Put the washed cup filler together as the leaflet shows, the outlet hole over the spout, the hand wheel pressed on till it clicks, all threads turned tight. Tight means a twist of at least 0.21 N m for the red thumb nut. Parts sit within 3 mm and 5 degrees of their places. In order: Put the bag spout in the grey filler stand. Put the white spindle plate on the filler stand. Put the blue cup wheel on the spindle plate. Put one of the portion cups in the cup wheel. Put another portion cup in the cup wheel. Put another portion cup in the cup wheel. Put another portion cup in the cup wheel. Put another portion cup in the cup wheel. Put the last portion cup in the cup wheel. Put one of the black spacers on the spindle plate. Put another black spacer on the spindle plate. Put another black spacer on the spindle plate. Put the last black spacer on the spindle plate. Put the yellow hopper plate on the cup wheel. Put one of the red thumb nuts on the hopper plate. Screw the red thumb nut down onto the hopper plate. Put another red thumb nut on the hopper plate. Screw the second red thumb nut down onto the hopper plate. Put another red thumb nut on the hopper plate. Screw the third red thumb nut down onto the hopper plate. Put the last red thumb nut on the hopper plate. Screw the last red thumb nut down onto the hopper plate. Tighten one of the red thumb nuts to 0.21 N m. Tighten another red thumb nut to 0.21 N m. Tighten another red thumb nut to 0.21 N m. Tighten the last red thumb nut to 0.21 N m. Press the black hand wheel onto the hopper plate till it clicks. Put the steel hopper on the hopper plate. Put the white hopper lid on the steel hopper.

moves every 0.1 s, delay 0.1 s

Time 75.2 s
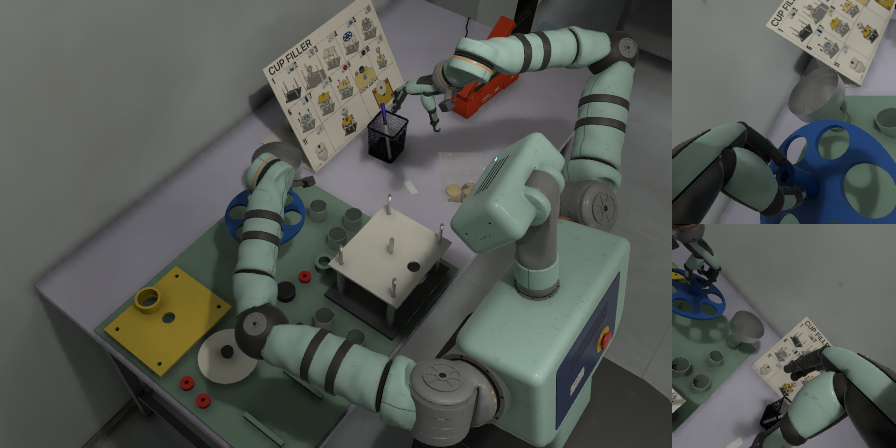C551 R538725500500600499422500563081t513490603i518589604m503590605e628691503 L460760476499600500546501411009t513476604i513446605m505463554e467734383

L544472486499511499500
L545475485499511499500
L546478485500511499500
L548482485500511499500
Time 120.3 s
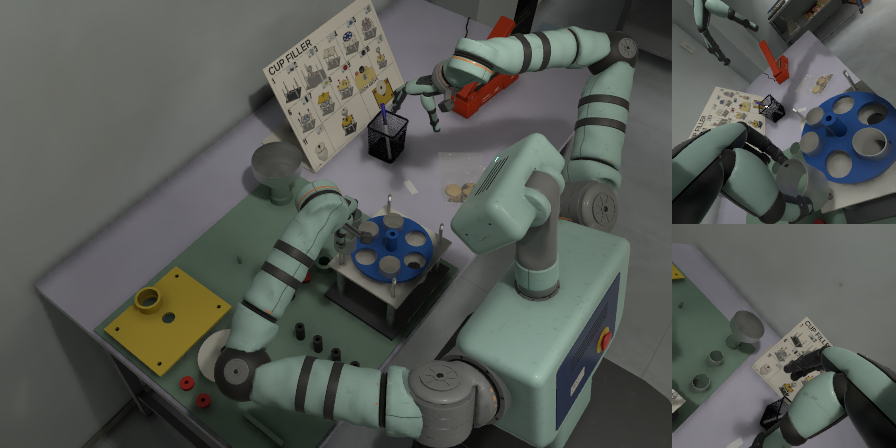C551 R537725500500600499422500563081t513490603i518589604m503590605e628691504 L504747446499600499473499404026t513488604i513437605m506462553e461734365

L549497522500484500500
L549503522500484500500
L547512521501484500500e523487545
L543520519501485500500e525494542
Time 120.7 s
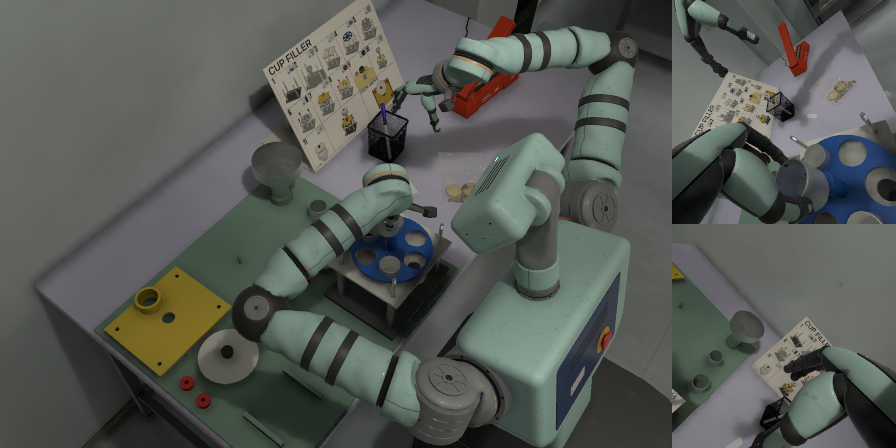C551 R538724500500600499422500563081t513490603i518589604m503590605e628691504 L525747455500600499497499400025t513487604i513437605m506462553e468721383

L533526515501490499500
L523529509501495500500
L512525504501498500500
L505517501
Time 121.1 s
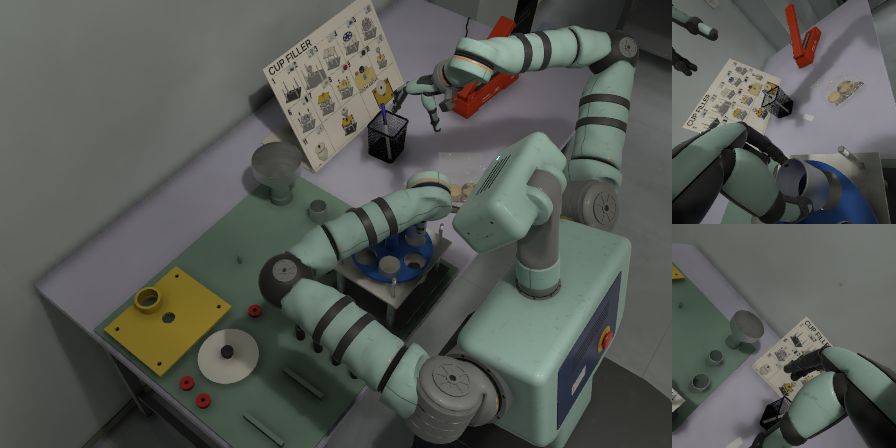C551 R538725500500600499422500563081t513490603i518589604m503590605e628691503 L538759461500600499511499401025t513487604i513437605m506462553e477721398

L501508499
L501501498500500500500
Lt500488499
hold
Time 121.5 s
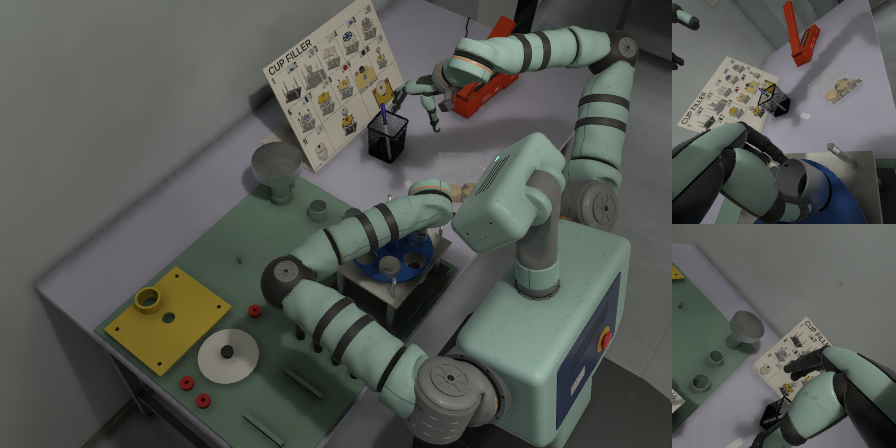C551 R537725500500600499422500563081t513490603i518589604m503590605e628691503 L539763462500600500511500401025t513487604i513437605m506462553e478724399

hold
hold
L499499498
L499499498
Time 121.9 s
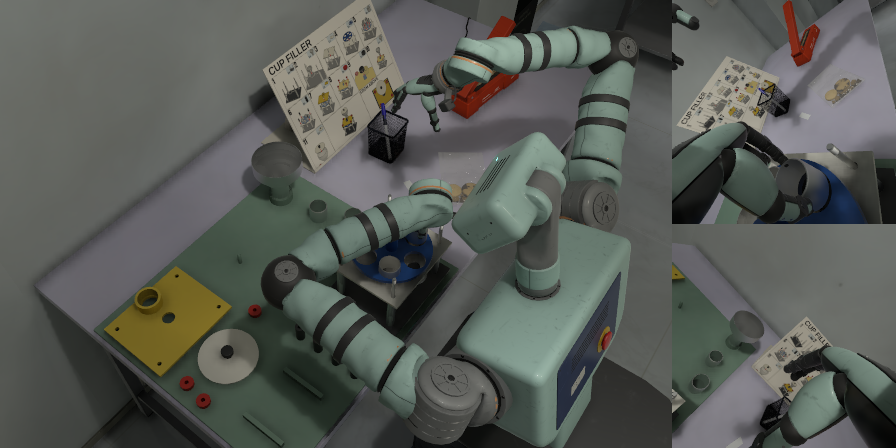C551 R538725500500600499422500563081t513490603i518589604m503590605e628691503 L539763462500600500511500401026t512488605i513437605m506462553e478724399

hold
hold
L500499499501500500500
L501499499502500501500
L501501498
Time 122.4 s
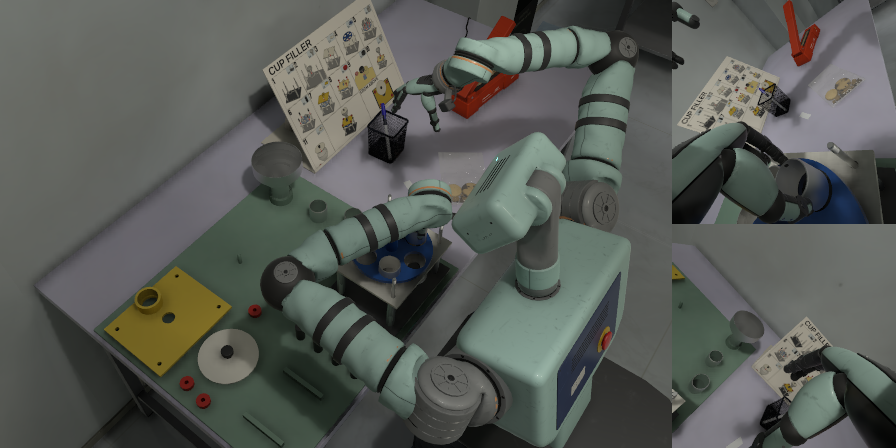C551 R538725500500600499422500563081t513490603i518589604m503590605e628691503 L539763462500600500511500401026t512488605i513437605m506462553e477724399

L500502499
L500503499
L500503498
L500503498
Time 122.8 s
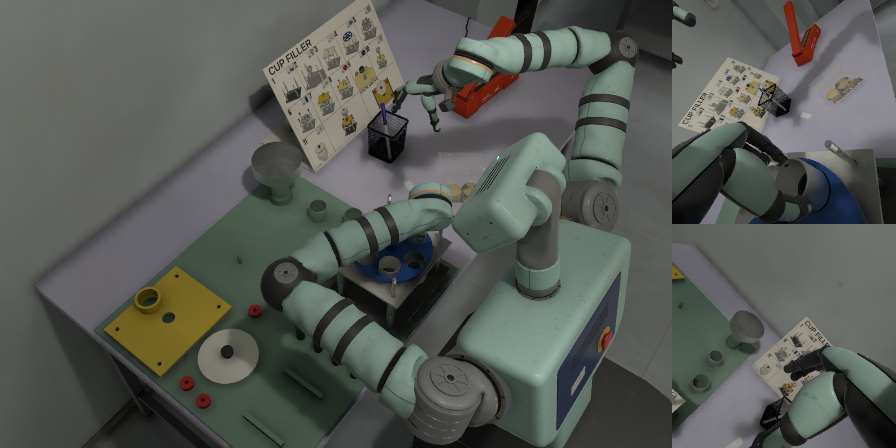C551 R538725500500600499422500563081t513490603i518589604m503590605e628691503 L539764462499600501511501401026t512488605i513437605m506462553e477726399

L500503499
L501503499
L501504499
L500504498
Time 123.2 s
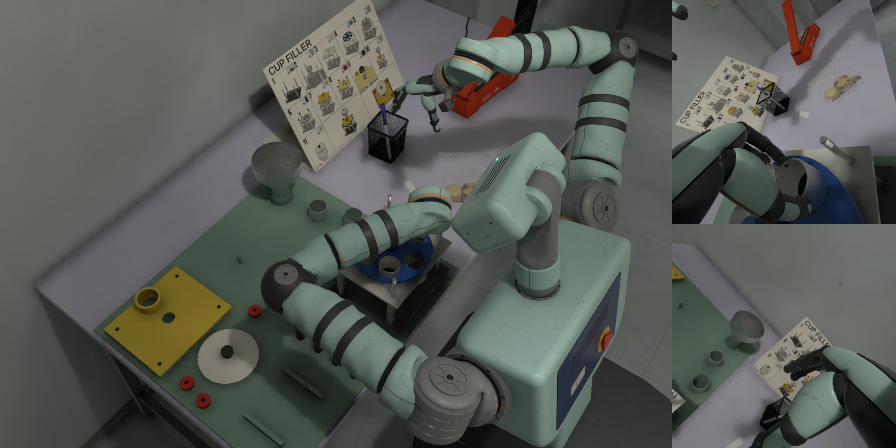C551 R538725500500600499422500563081t513490603i518589604m503590605e628691503 L539766462499600501511501401026t512488605i513437605m506462553e477727399

L500503498
L500503498
L500503499
L501502499
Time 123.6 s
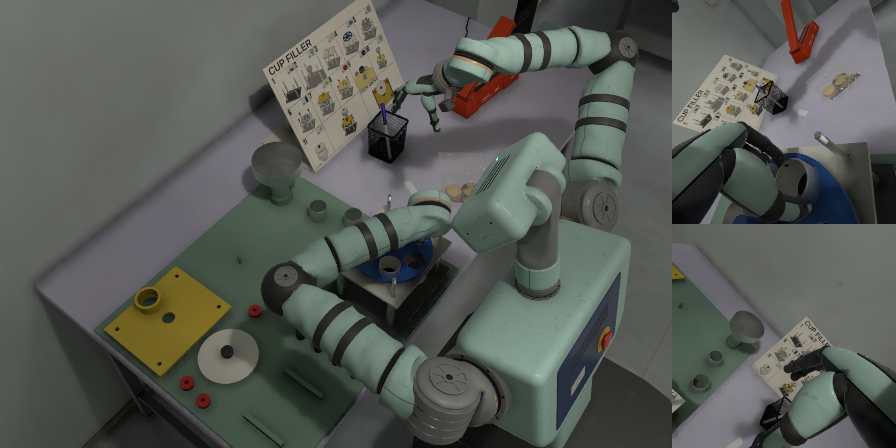C551 R538725500500600499422500563081t513490603i518589604m503590605e628691503 L539769462499600501511501401026t512488605i513437605m506462553e477729399

hold
hold
Lt500491499i501509499
Lt500497500i500503500
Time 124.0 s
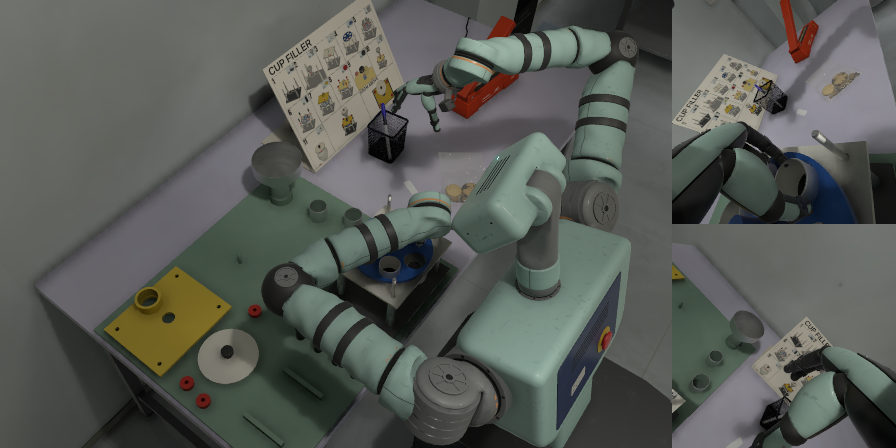C551 R538725500500600499422500563081t513490603i518589604m503590605e628691503 L539770462499600501511501401025t512487605i512437605m506462553e477729399

Lt500501500i500499500
Lt500502500i500499500
Lt500502500i500499500
Lt500502500i500498500
Lt500505500i500494500m500500502
Lt501507500i501491500m500501505
Li500493500m500502506
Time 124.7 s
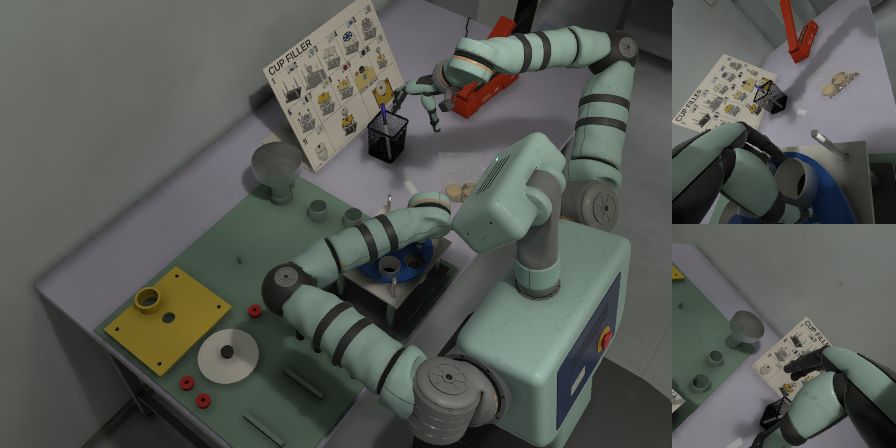C551 R538725500500600499422500563081t513490603i518589604m503590605e628691504 L539770462499600501511501401031t512491605i512433606m506462553e477729399

Lt501503500m500501506
Lm500500505
hold
L500497498
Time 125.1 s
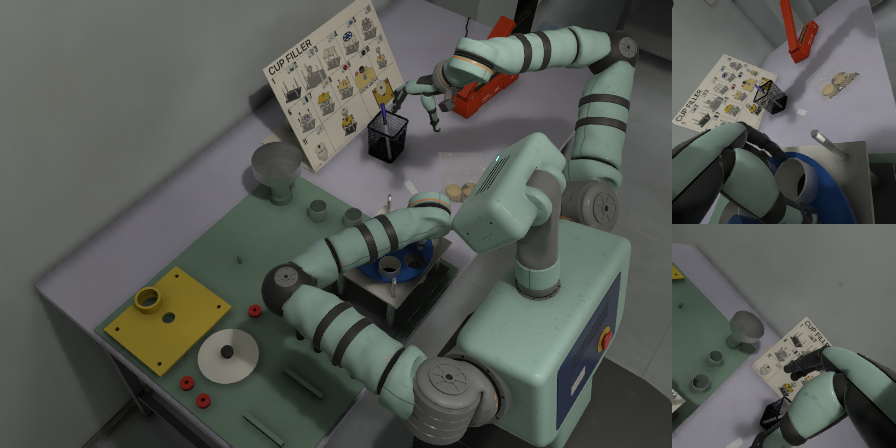C551 R538725500500600499422500563081t513490603i518589604m503590605e628691503 L539770462499600501511501401039t512496605i512426606m506464560e477729399

L499489499m500500501
L498480500
L493474504
L487473510e498492497
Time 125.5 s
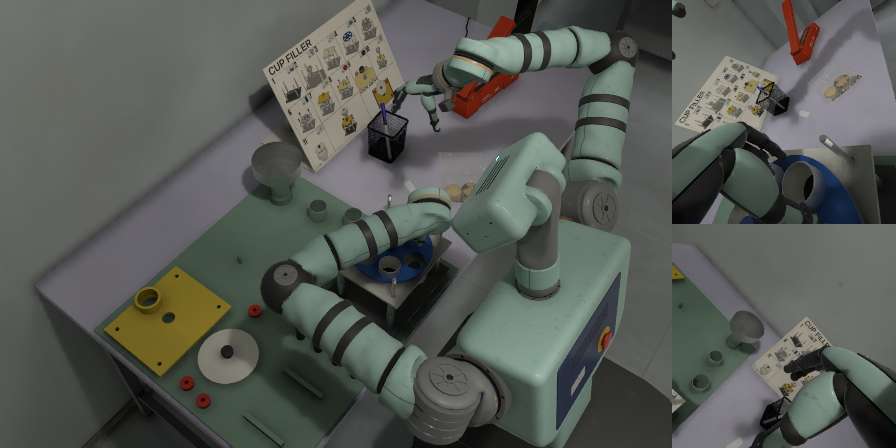C551 R538725500500600499422500563081t513490603i518589604m503590605e628691503 L538766462499600501511501401039t513496605i512426606m505464562e477726399

L478479517
L469487524
L464497528
L462505529
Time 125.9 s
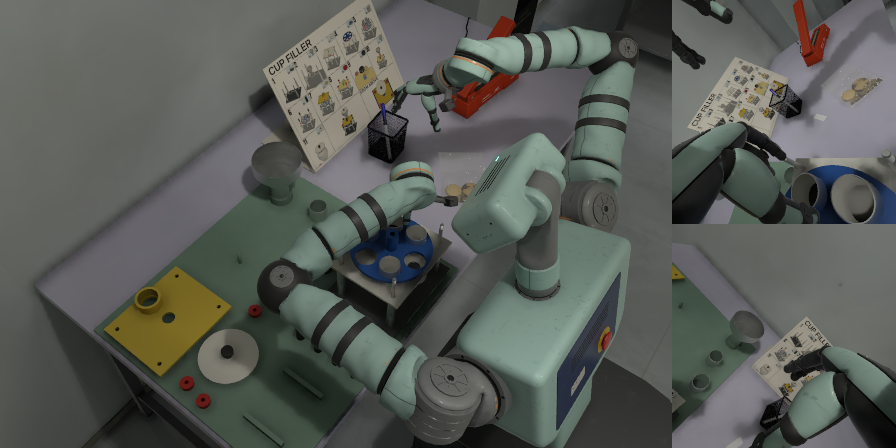C551 R538725500500600499422500563081t513490603i518589604m503590605e628691504 L529757470500600501511501401039t513496605i512426606m505464562e476725397

L462511530
L463516529500499500500
L464520528
L464523528
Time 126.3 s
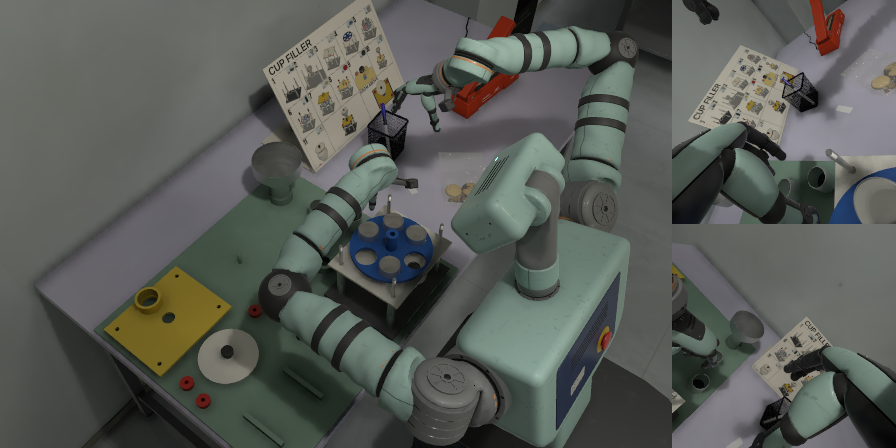C551 R538725500500600499422500563081t513490603i518589604m503590605e628691504 L513762484500600500511500401039t513496605i512426606m505464562e476732398

L466525527
L468527525
L469531524
L471533522
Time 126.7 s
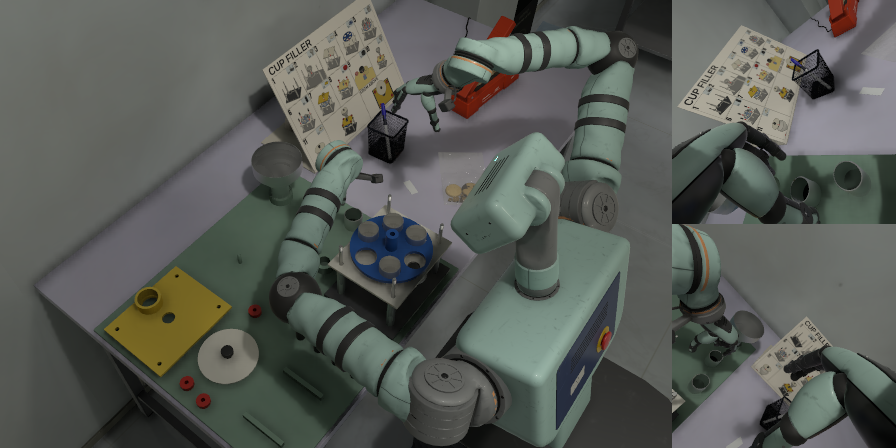C551 R538725500500600499422500563081t513490603i518589604m503590605e628691504 L497773496501600499511499401039t513496605i512426606m505464562e480740402

L477534517
L483533513
L491525507
L497517502
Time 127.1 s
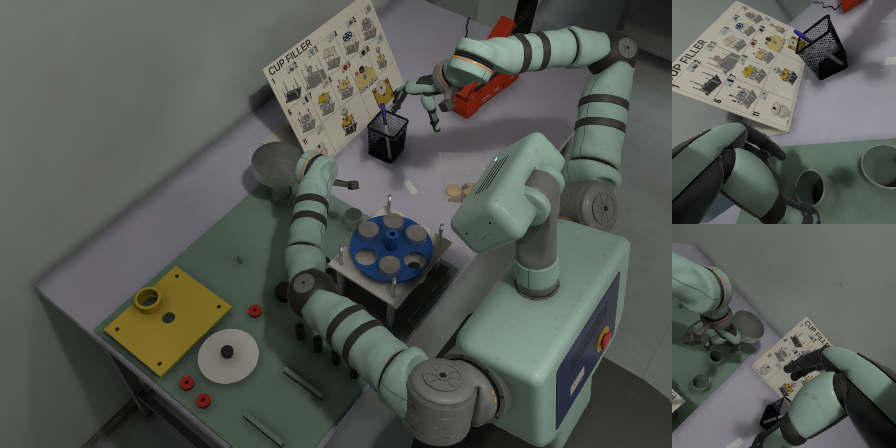C551 R538725500500600499422500563081t513490603i518589604m503590605e628691504 L487788505501600500511499401039t513496605i512426606m505464562e488746408

L500508500
hold
L500498498500500500500
hold
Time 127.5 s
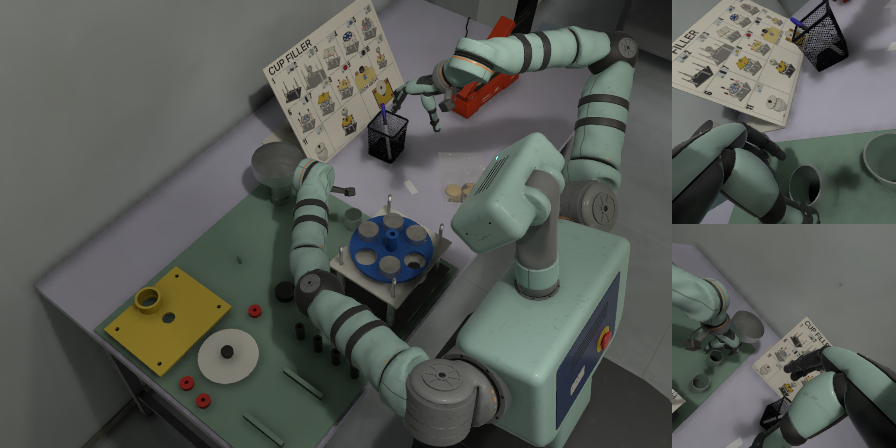C551 R538725500500600499422500563081t513490603i518589604m503590605e628691503 L486793506500600500511500401039t513496605i512426606m505464562e490748409

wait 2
L501498498
hold
L502498497
hold
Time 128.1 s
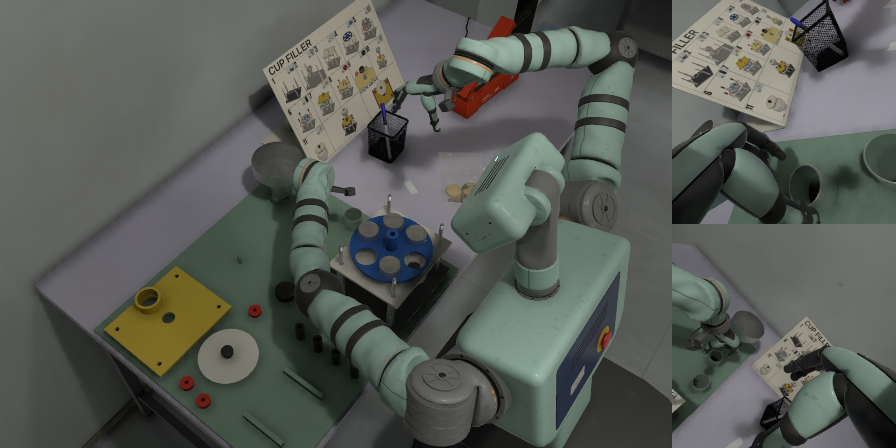C551 R538725500500600499422500563081t513490603i518589604m503590605e628691504 L486793506500600500511500401039t513496605i512426606m505464562e490748409

hold
hold
Le501494502
L501498499e498484502
Le498477503
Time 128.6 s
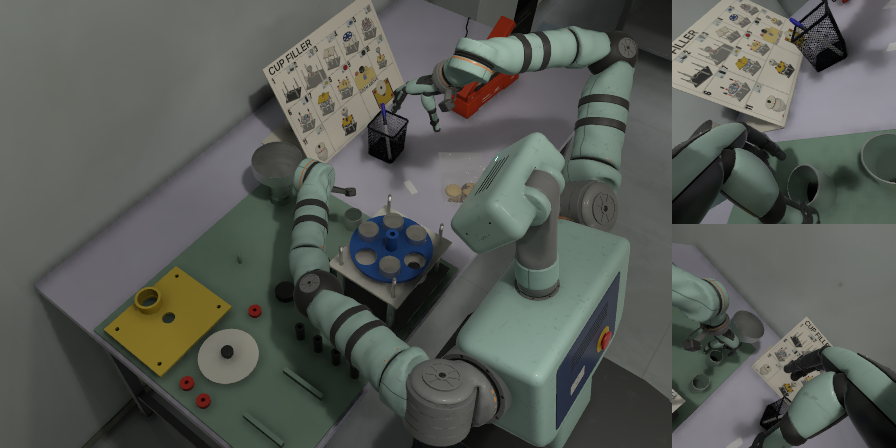C551 R538725500500600499422500563081t513490603i518589604m503590605e628691503 L486793506500600500511500401039t513496605i512426606m505464562e489747409

Le499475504
Le502475505
Le505477506
Le508479506
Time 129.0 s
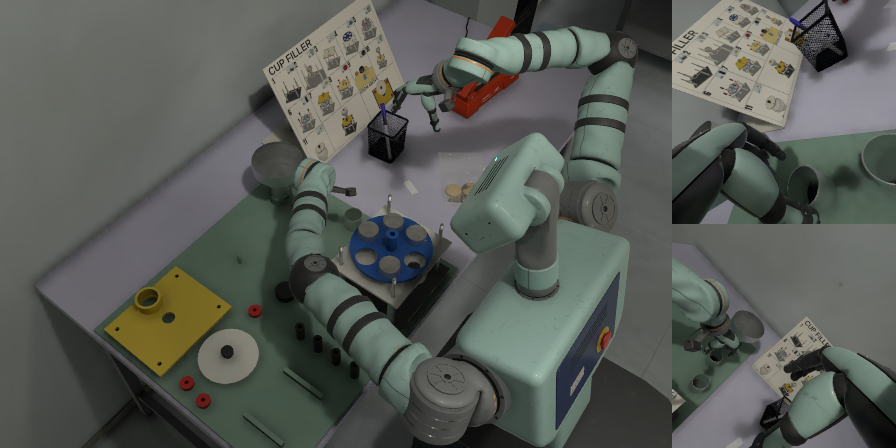C551 R538725500500600499422500563081t513490603i518589604m503590605e628691504 L486793506500600500511500401039t513496605i512426606m505464562e488736410

Le510481507
Le511483507
Le512486507
hold
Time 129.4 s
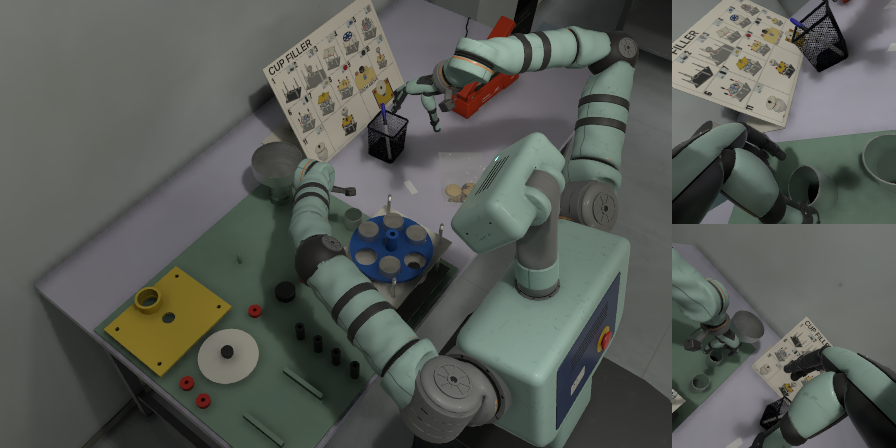C551 R538725500500600499422500563081t513490603i518589604m503590605e628691504 L486793506500600500511500401039t513496605i512426606m505464562e491726412

hold
Le503502502
L500498497
hold
